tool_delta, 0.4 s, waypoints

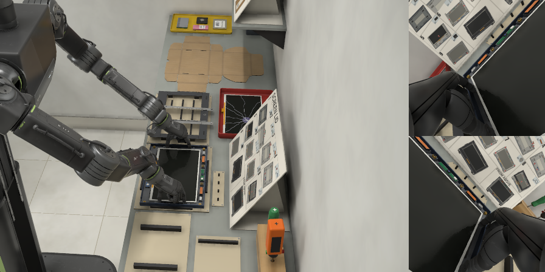R -82 1325 1259, 0 100 -9, 100 0 -5, 47, tips 11 -2 105, 12 80 105, 5 37 62, -8 33 54, -17 33 49. L -70 1325 1534, 1 100 8, -100 0 4, 48, tips 11 2 105, 12 -80 106, 5 -37 61, -8 -34 54, -18 -33 49. Base. Camera 1340, 1 64 77, 100 -2 0

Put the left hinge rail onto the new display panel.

R495500462500500500503t502499500i501501500m500500501r500500500l500500500 L495500462500500500503t501501500i501498500m500500501r500500501l500499500 B500499500
